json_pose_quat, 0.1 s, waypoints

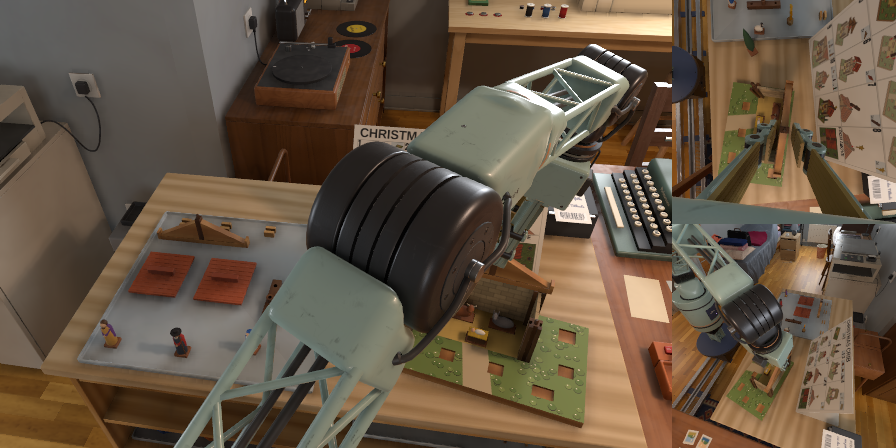R 919 -453 197, 4 21 -98, 98 -20 0, 30. Base. Camera 185 -286 888, 73 13 -67, 16 -99 -2
{"arm": {"position": [0.919, -0.453, 0.197], "rotation": [0.066, -0.770, -0.629, -0.082], "gripper": 0.030}, "base": [0.000, 0.000, 0.000]}

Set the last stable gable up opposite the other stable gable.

{"arm": {"position": [0.919, -0.457, 0.222]}}
